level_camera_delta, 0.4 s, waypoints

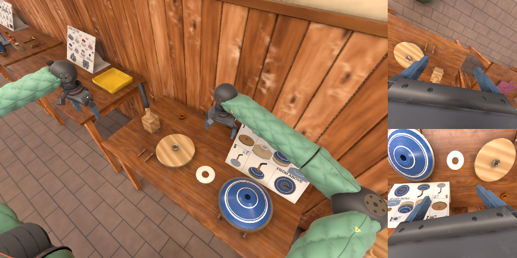R 114 662 546, 0 100 0, -90 0 44, 110. L -494 616 628, 0 100 0, -90 0 44, 110. Base. Camera 1015, -1 76 65, 100 1 0

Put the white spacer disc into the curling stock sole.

R500499499500500500500 L500500499500500500500 B557531523
